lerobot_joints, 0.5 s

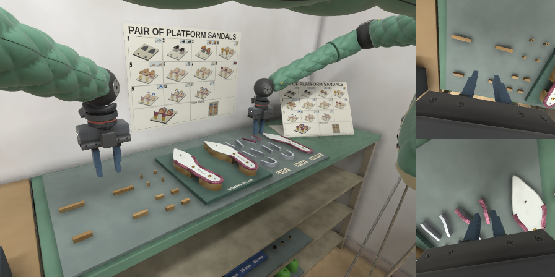R joints 91 57 -120 108 -99 62 -106, 697 -347 54, 0 0 -100, -36 -93 0, 23. L joints 91 62 -110 109 83 -71 37, 709 381 131, 0 0 -100, -19 -98 0, 34. Torso joints 786. Camera 172 621 441, 61 -70 -37, -74 -67 4
{"right_j1.pos": 91.2, "right_j2.pos": 56.9, "right_j3.pos": -119.7, "right_j4.pos": 108.0, "right_j5.pos": -99.4, "right_j6.pos": 62.0, "right_j7.pos": -105.9, "right_grip.pos": 21, "left_j1.pos": 90.9, "left_j2.pos": 62.2, "left_j3.pos": -110.2, "left_j4.pos": 109.0, "left_j5.pos": 83.4, "left_j6.pos": -71.4, "left_j7.pos": 36.6, "left_grip.pos": 31, "t1.pos": 785.8}

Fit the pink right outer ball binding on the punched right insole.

{"right_j1.pos": 90.2, "right_j2.pos": 56.6, "right_j3.pos": -119.8, "right_j4.pos": 107.5, "right_j5.pos": -100.0, "right_j6.pos": 61.3, "right_j7.pos": -105.2, "right_grip.pos": 21, "left_j1.pos": 90.9, "left_j2.pos": 62.2, "left_j3.pos": -110.2, "left_j4.pos": 109.0, "left_j5.pos": 83.4, "left_j6.pos": -71.4, "left_j7.pos": 36.6, "left_grip.pos": 31, "t1.pos": 785.8}
